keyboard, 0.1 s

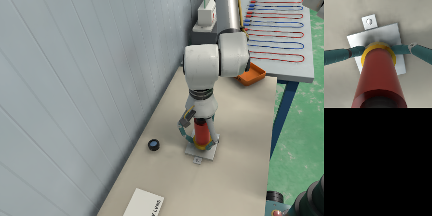R 41 583 415, 0 100 0, -40 0 92, 49, tips 0 -30 198, 27 16 199, -28 16 199. Camera 614, -11 71 70, 99 15 0

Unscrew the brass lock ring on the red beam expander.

> q4 x15 index 1 0 0 middle -1 0 1
